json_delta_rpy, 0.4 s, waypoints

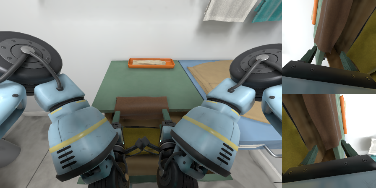R 451 -98 788, 94 -7 -32, 32 -4 95, 76. L 443 94 786, 94 10 -33, -32 -5 -95, 76. Base. Head 0 45. Camera 240 0 1158, 71 0 -71, 0 -100 0

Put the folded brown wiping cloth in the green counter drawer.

{"right": {"position": {"x": 2.0, "y": 0.0, "z": 0.0}, "grip": 0.73}, "left": {"position": {"x": 2.0, "y": -2.0, "z": 0.0}, "rotation": {"roll": 0.0, "pitch": 0.2, "yaw": 0.0}, "grip": 0.72}, "base": {"forward": 0.5, "left": 0.1, "turn_left": 0.0}, "head": {"pan": -0.1, "tilt": -0.2}}
